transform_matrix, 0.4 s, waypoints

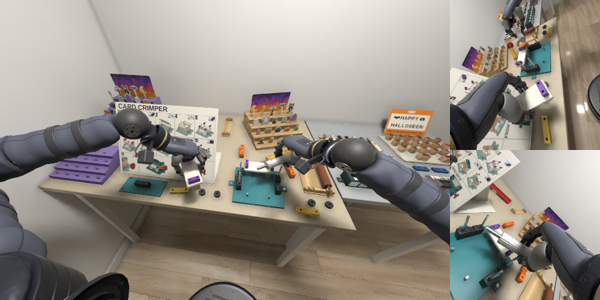R 543 -85 144, 25 15 -96, 77 57 29, 21, tips 15 28 124, 23 65 125, 7 65 125, -10 43 56, -22 42 51. L 422 212 137, 0 0 -100, -59 80 0, 44, tips 15 -17 124, 23 -77 126, 7 -77 125, -10 -43 56, -22 -42 51. Base. Camera 132 20 522, 72 18 -67, 25 -97 0
right matrix: -0.592 0.766 0.253 0.543 0.806 0.574 0.146 -0.085 -0.034 0.290 -0.956 0.144; gripper: 0.021; thumb: 0.015 0.028 0.124; index: 0.023 0.065 0.125; middle: 0.007 0.065 0.125; ring: -0.010 0.043 0.056; little: -0.022 0.042 0.051
left matrix: -0.805 -0.594 -0.004 0.422 -0.594 0.805 -0.004 0.212 0.006 -0.001 -1.000 0.137; gripper: 0.044; thumb: 0.015 -0.017 0.124; index: 0.023 -0.077 0.126; middle: 0.007 -0.077 0.125; ring: -0.010 -0.043 0.056; little: -0.022 -0.042 0.051
base: 0.000 0.000 0.000

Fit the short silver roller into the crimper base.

right matrix: -0.133 0.906 0.403 0.511 0.989 0.096 0.112 -0.024 0.063 0.413 -0.908 0.128; gripper: 0.007; thumb: 0.018 0.057 0.112; index: 0.022 0.050 0.120; middle: 0.005 0.051 0.119; ring: -0.010 0.041 0.057; little: -0.021 0.042 0.051
left matrix: -0.805 -0.594 -0.004 0.421 -0.593 0.805 -0.004 0.212 0.006 -0.001 -1.000 0.137; gripper: 0.030; thumb: 0.017 -0.040 0.119; index: 0.023 -0.064 0.124; middle: 0.006 -0.065 0.122; little: -0.021 -0.042 0.051
